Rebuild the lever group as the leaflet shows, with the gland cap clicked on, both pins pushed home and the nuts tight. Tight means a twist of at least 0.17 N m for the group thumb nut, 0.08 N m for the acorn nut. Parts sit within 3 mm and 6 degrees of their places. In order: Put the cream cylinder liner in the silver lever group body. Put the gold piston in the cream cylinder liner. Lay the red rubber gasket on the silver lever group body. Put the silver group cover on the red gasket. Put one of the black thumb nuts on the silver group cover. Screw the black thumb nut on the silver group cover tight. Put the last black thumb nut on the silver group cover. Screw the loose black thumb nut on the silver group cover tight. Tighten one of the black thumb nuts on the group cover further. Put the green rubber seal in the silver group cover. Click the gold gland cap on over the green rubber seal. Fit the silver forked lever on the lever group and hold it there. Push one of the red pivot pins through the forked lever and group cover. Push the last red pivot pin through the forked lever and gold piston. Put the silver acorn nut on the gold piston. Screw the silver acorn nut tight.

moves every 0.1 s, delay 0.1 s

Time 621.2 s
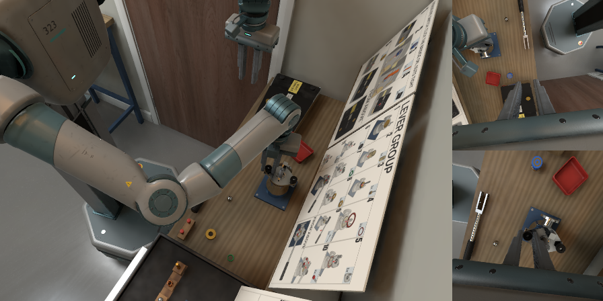C556 R535699367500600501594500466021e466645317 L517649413500600500412500548028e510561496

hold
hold
hold
hold
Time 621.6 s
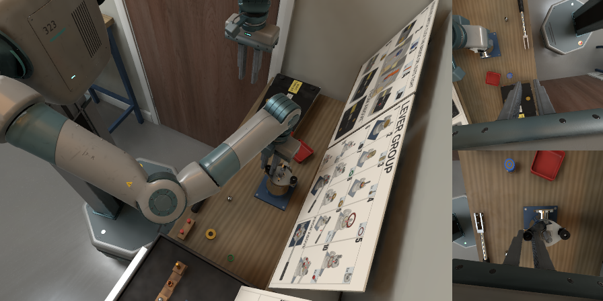C556 R535699367500600500578501438021e465648319 L517649414500600500412500548028e510561496

hold
R499499500500501500514
R499499500500501500507
hold
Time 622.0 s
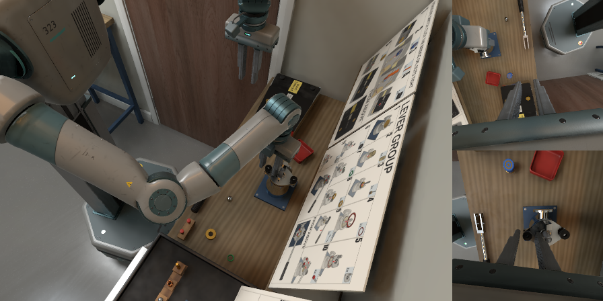C556 R535699367500600500578500437035e465648320 L517649414500600500412500548028e510561496

hold
hold
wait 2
R499483499500494500500
R500469499499487500500
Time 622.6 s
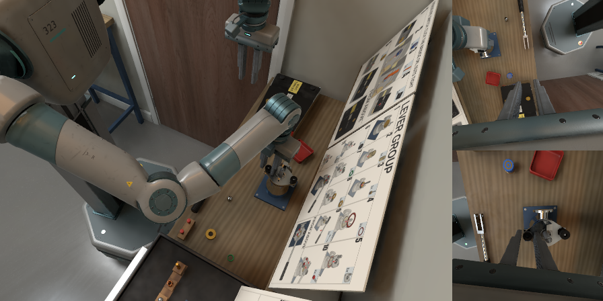C556 R535699367500600500578501437028e466648320 L517649414500600500412500548028e510561496

R503460497499474500500
R505463495498462501500e516464493
R510470493498454501500e517454489
R516477490498451501503e518449490
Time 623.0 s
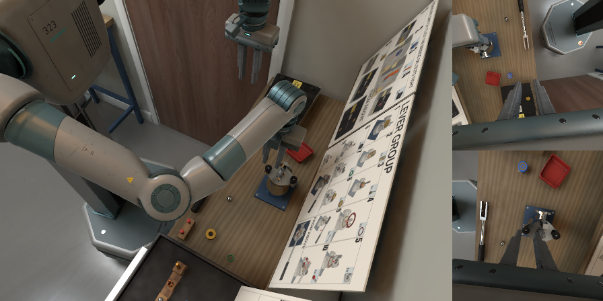C556 R536688366499600499593500463028e469641318 L517649414500600500412500548028e510561496

R522484486498450501500e516454495
R525490485498450501500
R526497484498449500500
R526502485498449499500
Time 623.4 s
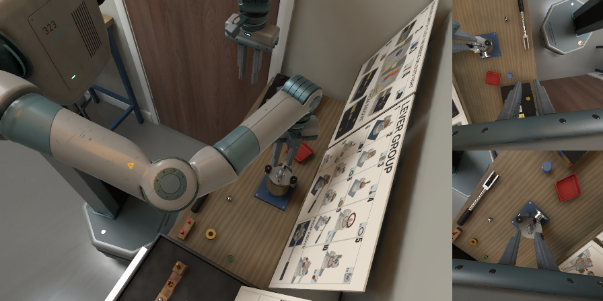C556 R543683362499600496598502518031e474626316 L518649414500600500412500547028e510561496

R523510486498449499500
R520516488498450498500
R514522491499450498500
R510527494499451498500
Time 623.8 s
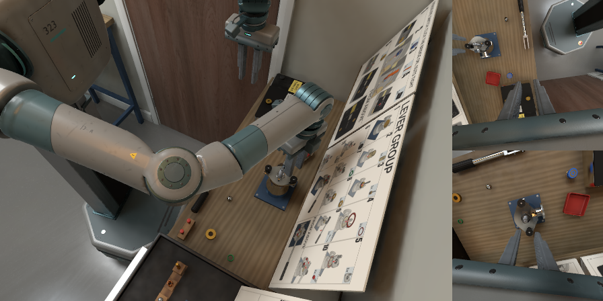C556 R551687358503600494573502568031e476622317 L517649414500600500412500548028e510561496

R505531496499457498500
R502532498499466498500
R499524499499478498500
hold
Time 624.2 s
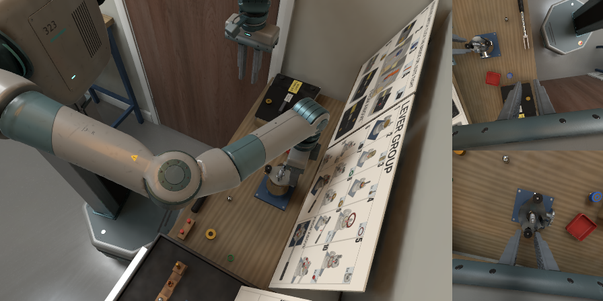C556 R553698357507600495533502594031e475625317 L517649414500600500412500548028e510561496

hold
R498500500500499500491
hold
R498499500500500500491
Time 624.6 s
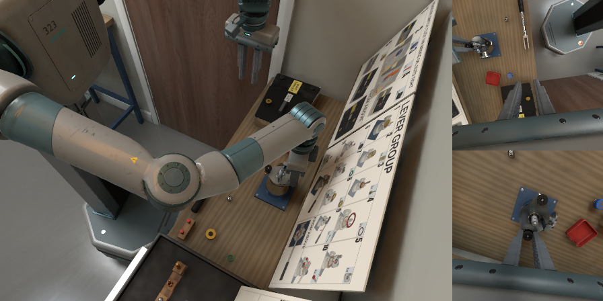C556 R553699357508600496529502596022e474626316 L517649414500600500412500548028e510561496

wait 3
R498499499500500500491
R499499499501504500500
R499499499502522499500
R499499499503542498500
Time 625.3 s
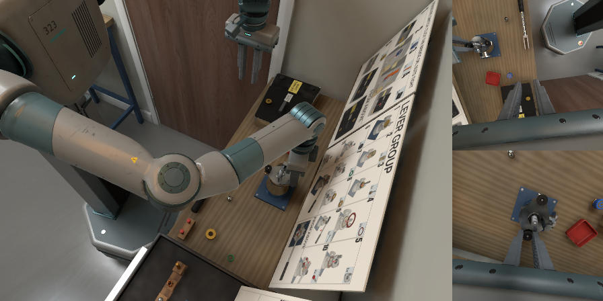C556 R553699357508600496530502595021e474626316 L518649414500600500412500547028e510561496

R499499499504559497500
R499499499505566497500
R499499500506568497500
R499499500506569496500
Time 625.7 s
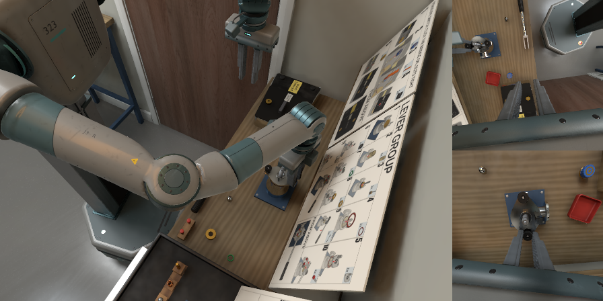C556 R553699357507600495574498567021e474628318 L518649414500600500412500548028e510561496

R499499500506569496500
R499499500506569496500
R499499500506569496500
R499499500505566496500e497515509
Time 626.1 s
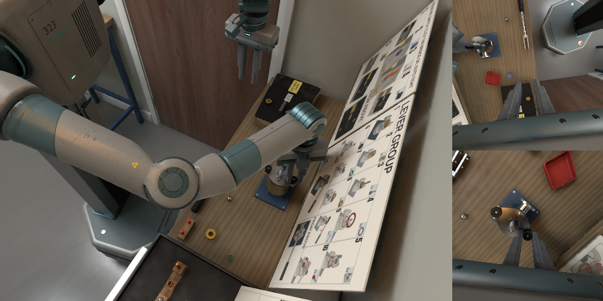C556 R553699357507600496600493497022e473632319 L517649413500600500412500548028e510561496

R499499500503548497500
R499500500502528498500
hold
R499500499
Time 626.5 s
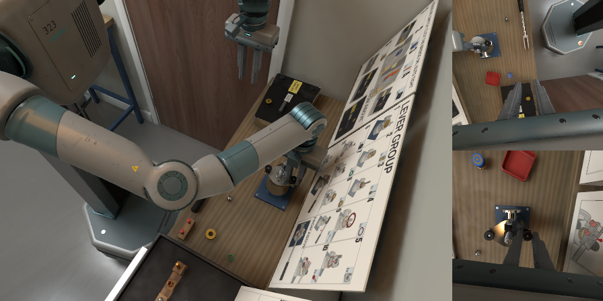C556 R553699357507600496581492442021e472635321 L517649414500600500412500548028e510561496

hold
hold
R499500499500500499514
R499500499500500499507
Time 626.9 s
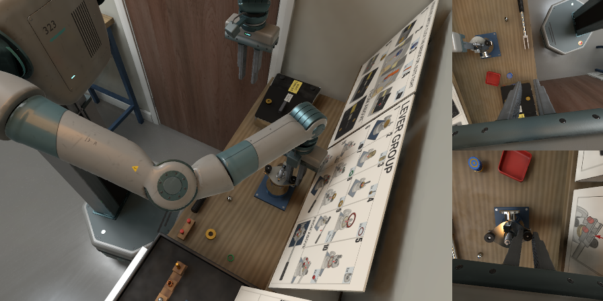C556 R553699357507600496579492440021e472636321 L517649414500600500412500548028e510561496

hold
hold
hold
hold
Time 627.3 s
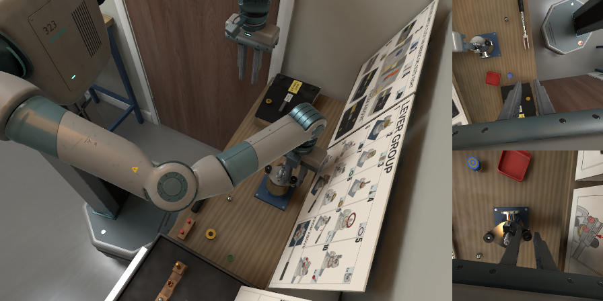C556 R553699357508600496579492440028e472636320 L518649414500600500412500548028e510561496

R498498500498477501500
R499499500496455502500
R499498499495436502500
R499499500495430503500
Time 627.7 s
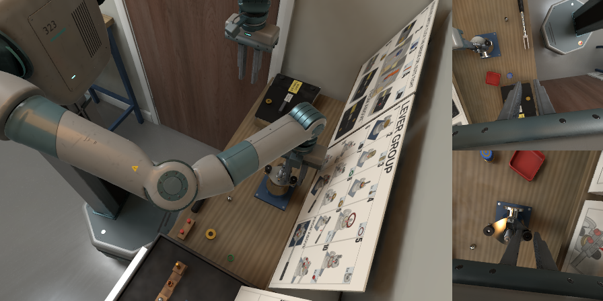C556 R553699357507600496593492464028e472635320 L517649414500600500412500548028e510561496

R498499499495428503500
R498498500494427503500
R498499499494427503500
R498498500495431503500
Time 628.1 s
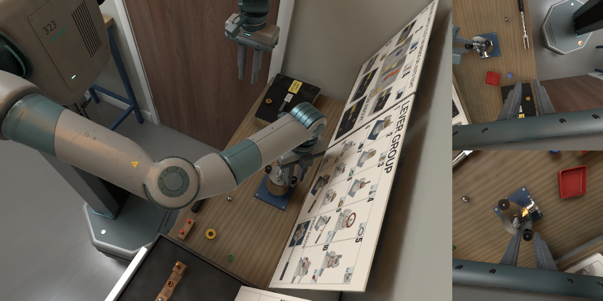C556 R553699357507600496590495543028e474630318 L517649414500600500412500547028e510561496

R499499499497450502500
R499499499499472501500
hold
R499499500500497500500
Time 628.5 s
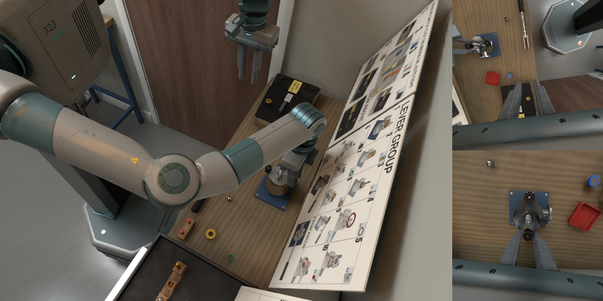C556 R553699357507600496556499583028e474627317 L517649414500600500412500548028e510561496

R498499500
R498499500500500500491
hold
R498498500500500500491
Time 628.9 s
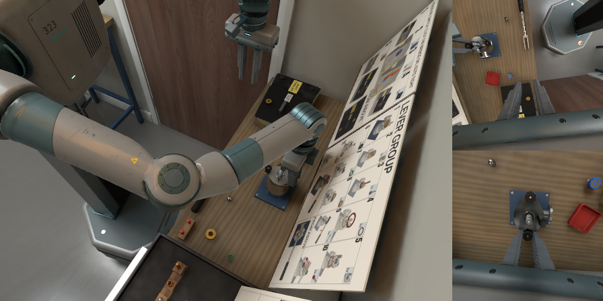C556 R553699357507600496555499584021e474627317 L518649414500600500412500548028e510561496

hold
hold
R498498500500500500491
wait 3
R498498499502523499500
R499498499503546498500
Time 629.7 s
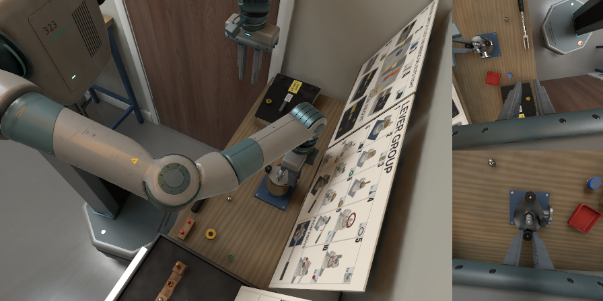C556 R553699357507600496555499584021e474627317 L518649414500600500412500548028e510561496

R499498499505565497500
R499499499505571496500
R499499500506573496500
R498499500506574496500
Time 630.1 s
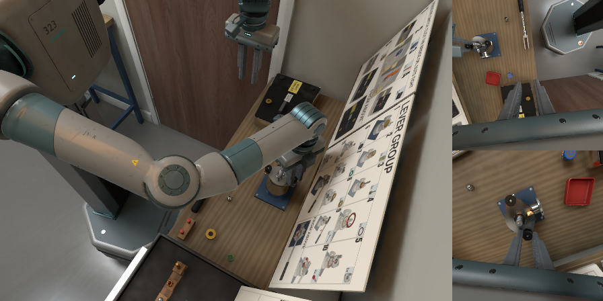C556 R553699357507600495591495541022e474629318 L518649414500600500412500548028e510561496

R499499500506574496500e497517510
R499499500506571496500
R499499500504551497500
R499500500502529498500
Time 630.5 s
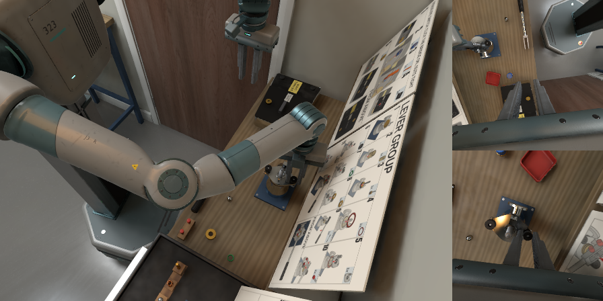C556 R553699357507600496592492462022e473634320 L517649414500600500412500548028e510561496

hold
R499500499500504499500
hold
hold
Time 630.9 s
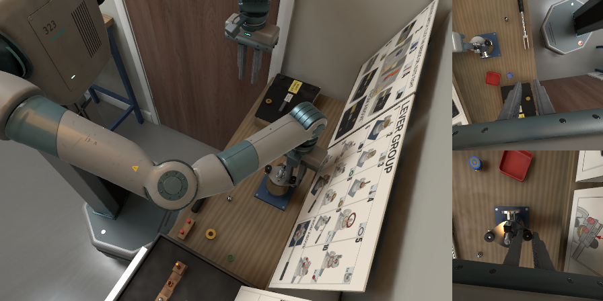C556 R553699357507600496580492440021e472636321 L517649414500600500412500548028e510561496

hold
R499500499500500499515
R499500499500500499507
hold
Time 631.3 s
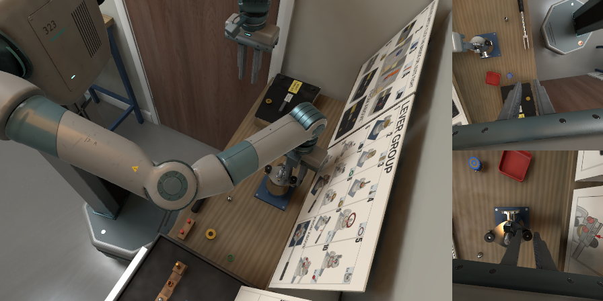C556 R553699357507600496580492440031e472636321 L517649414500600500412500548028e510561496

hold
hold
hold
hold
R495483496
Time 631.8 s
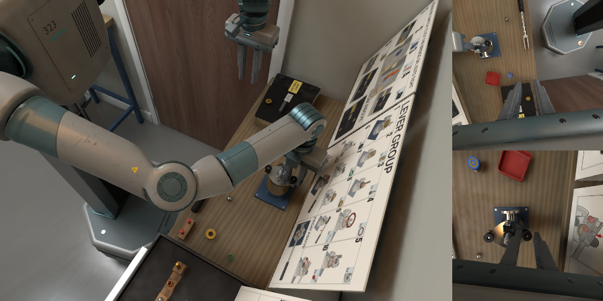C556 R553699357508600496579492440028e472636320 L517649414500600500412500548028e510561496

R490470491500499500500
R478474478500498501500
R467492466501497502500
R458510457501497502500
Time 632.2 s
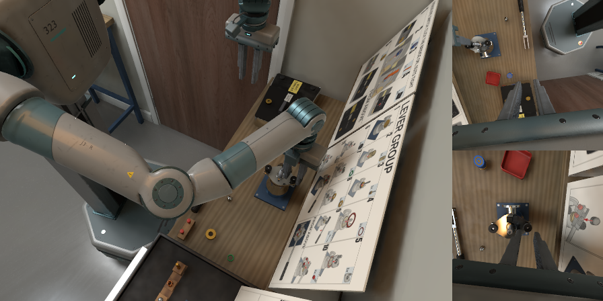C556 R550692353508600496580492441028e471634316 L518649414500600500412500548028e510561496

R455518454501496502503
R454521453501496502500
R455522454501496503500
R455522454501496503500
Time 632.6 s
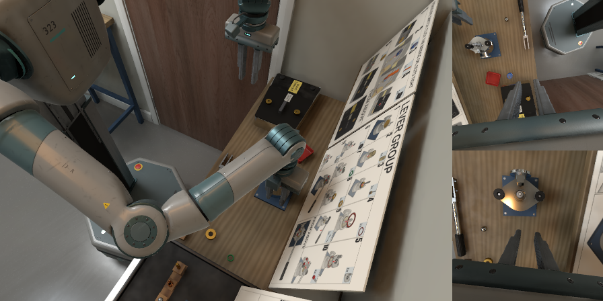C556 R534699337506600498583494445031e457641296 L517649413500600500412500548028e510561496

R455522455501496503500
R455521454501496503500
R454522454501496503500
R455522454501496502500
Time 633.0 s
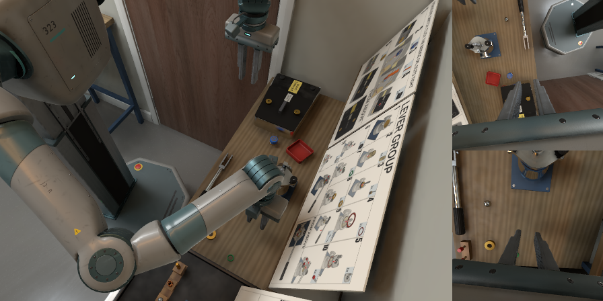C556 R522705324503600499585497448031e446644286 L517649413500600500412500548028e510561496

R456523455501496502500
R461525461501497502500
R468527468501497502500
R479520480
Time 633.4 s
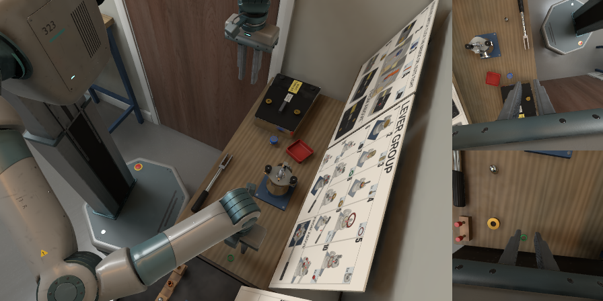C556 R509713309501600500587499452031e431645275 L517649413500600500412500548028e510561496

hold
R496503497
hold
hold
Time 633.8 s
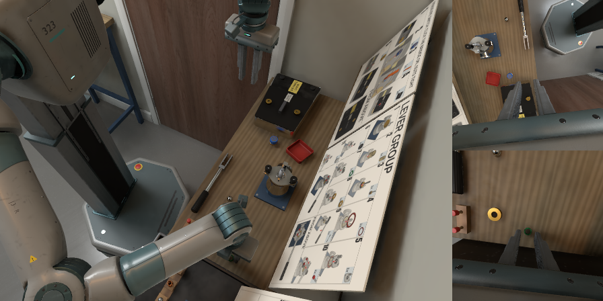C556 R505718306500600501588500453031e426647272 L517649413500600500412500548028e510561496

hold
hold
hold
R499499502
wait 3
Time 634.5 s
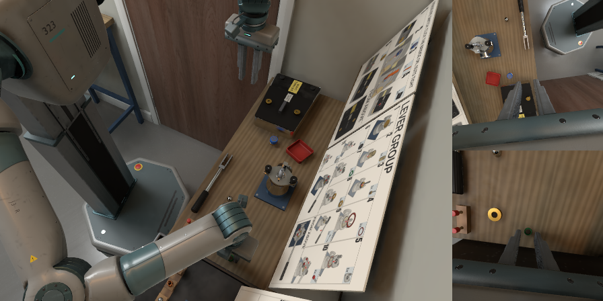C556 R505718306500600500588500453031e426647272 L517649413500600500412500548028e510561496

hold
R500508500
R501516500
R500520500
R500517500
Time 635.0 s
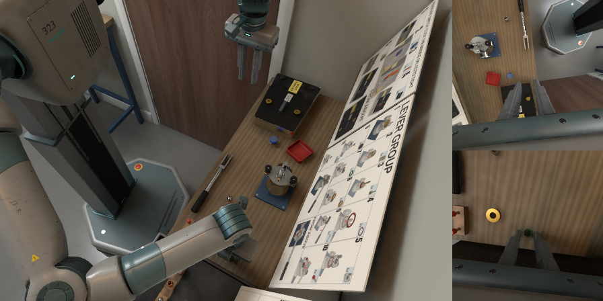C556 R505721306500600501588500453031e426647273 L517649413500600500412500548028e510561496

R500511500
R499505501
hold
hold
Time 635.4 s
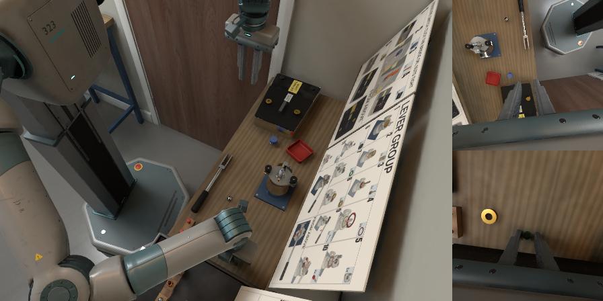C556 R505725306500600500588500453031e426649274 L517649413500600500412500548028e510561496

R499499501500500500496
hold
R499499500500500500496
hold
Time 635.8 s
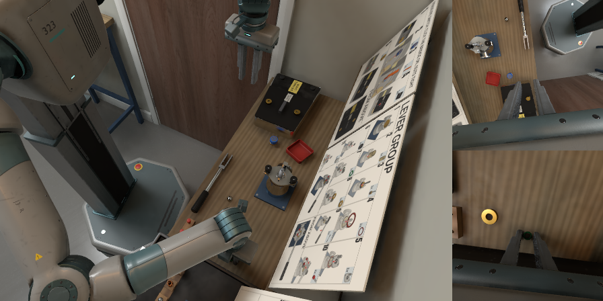C556 R505725306500600500588500453023e426649274 L517649413500600500412500548028e510561496

R499499500500500500496
hold
R499499501500500500496
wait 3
R499479501
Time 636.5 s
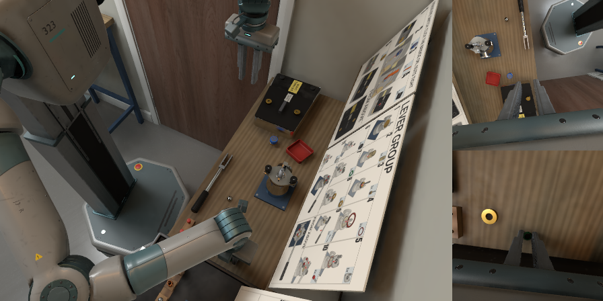C556 R505725306500600501588500453019e426649274 L517649413500600500412500548028e510561496

R500460501
R502442503
R505438507
R512444520
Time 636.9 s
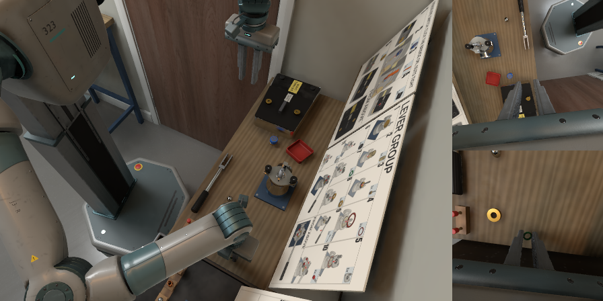C556 R506715306501600500588500453019e426646272 L517649413500600500412500548028e510561496

R521453533
R529466545e546489526
R534474550
R536480553
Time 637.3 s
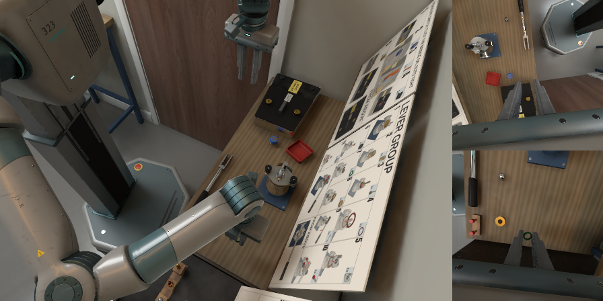C556 R511699314500600501588500453019e436641275 L517649413500600500412500548028e510561496

R536481554
R536481554
R536481554
R536482554
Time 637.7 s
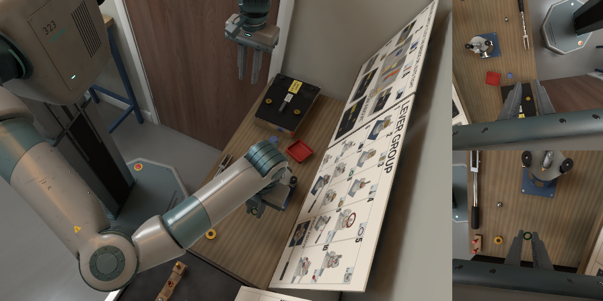C556 R523693331499600500588501453019e451638287 L517649413500600500412500548028e510561496

R536482554
R535483554
R535485553
R529497545
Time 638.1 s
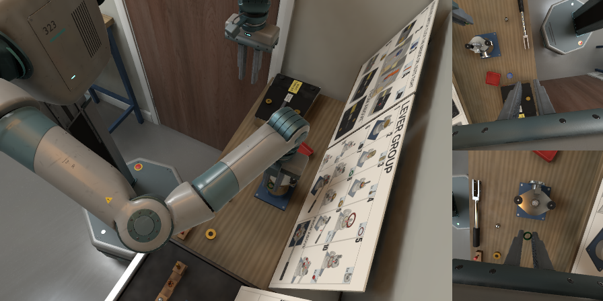C556 R535688349499600500588501453019e465635303 L518649413500600500412500548028e510561496

R522508534
R512512520
hold
hold
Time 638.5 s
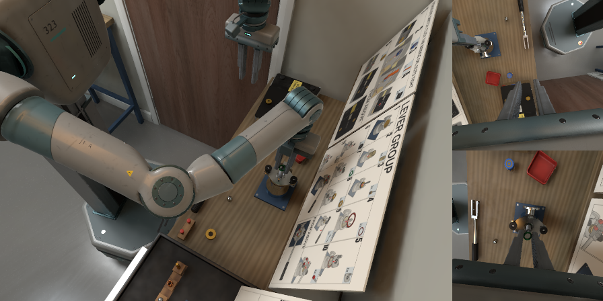C556 R543689362499600500588501453019e472632316 L518649414500600500412500548028e510561496

R499500500
hold
hold
R499502499
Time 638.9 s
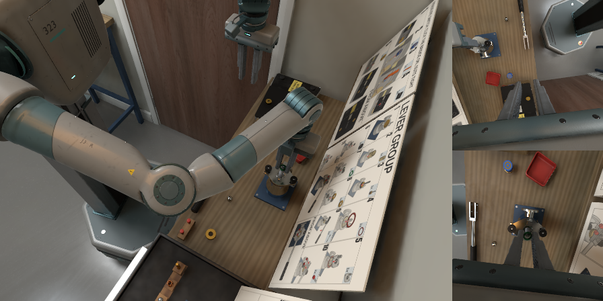C556 R544689362500600500588500453019e472633317 L517649413500600500412500548028e510561496

R499505499
R498508498
R498508499
R498506499
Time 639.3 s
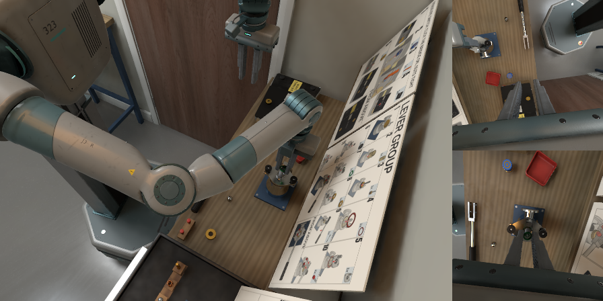C556 R544691362500600500588500453019e472633317 L518649414500600500412500547028e510561496

hold
hold
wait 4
R498499498
hold
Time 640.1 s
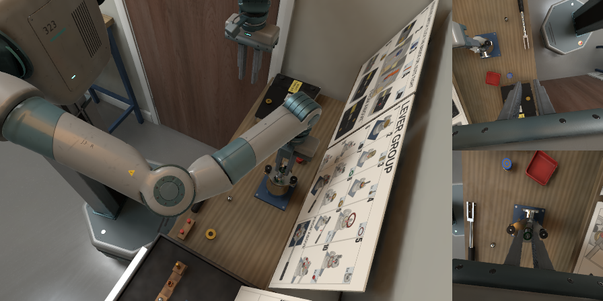C556 R544693362500600500588500453019e472634317 L517649414500600500412500547028e510561496

hold
hold
R498505499
R498511499
R498516499
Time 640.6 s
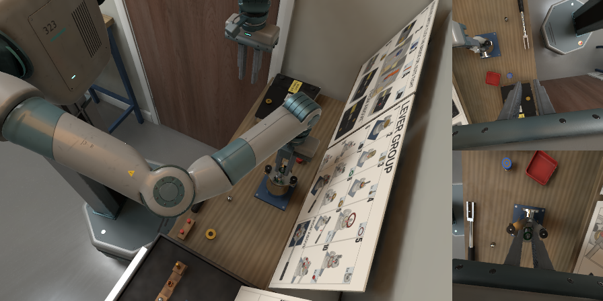C556 R544693362500600501588500453019e471634317 L517649414500600500412500547028e510561496

R499517499
R499515499
R499511499
hold
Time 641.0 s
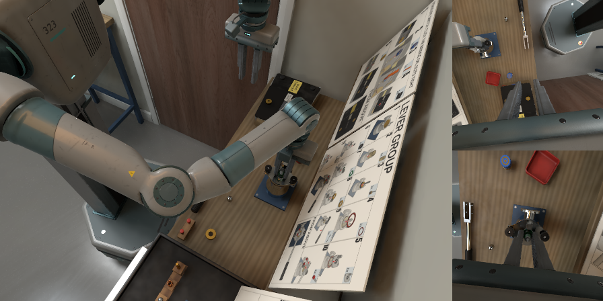C556 R544697362500600501588500453019e471636317 L517649414500600500412500547028e510561496

hold
hold
R498501498500500500515
R498501498500500500508
